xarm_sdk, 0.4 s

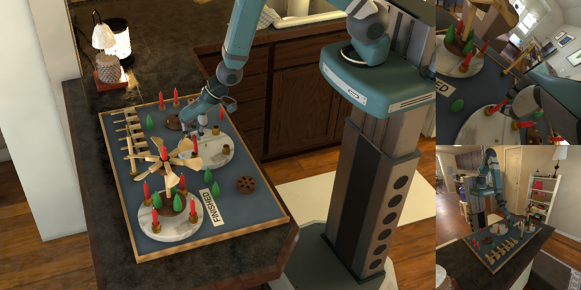R 546 -116 1042, -1 0 -100, 97 -26 -1, 1, tips 15 35 124, 16 57 126, 7 45 64. Base. Camera 955 994 2008, -31 -70 -65, -91 41 -1
arm.set_servo_cartesian([545.5, -115.6, 1041.6, -179.6, 0.0, 74.9])
arm.set_gripper_position(9)
arm.move_thumb(14.9, 34.8, 124.0)
arm.move_index(16.2, 56.8, 125.7)
arm.move_middle(6.7, 44.8, 63.7)
base.move(0.0, 0.0, 0.0)

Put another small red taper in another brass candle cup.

arm.set_servo_cartesian([545.6, -115.4, 1040.1, -179.7, 0.1, 74.7])
arm.set_gripper_position(0)
arm.move_thumb(18.9, 51.8, 118.0)
arm.move_index(18.9, 40.1, 119.3)
arm.move_middle(6.7, 44.8, 63.5)
